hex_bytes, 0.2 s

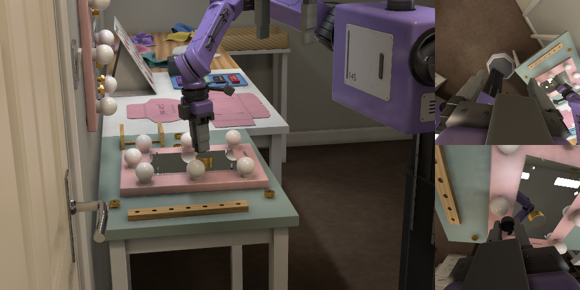R -54 549 1698, 6 100 4, -45 0 89, 29. L 121 208 1298, 0 100 0, -73 0 68, 94. Base. Camera 662, -1 31 95, 100 2 0

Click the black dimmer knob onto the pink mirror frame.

5B88BF8308118048B0FF3800800800800800800000800800800
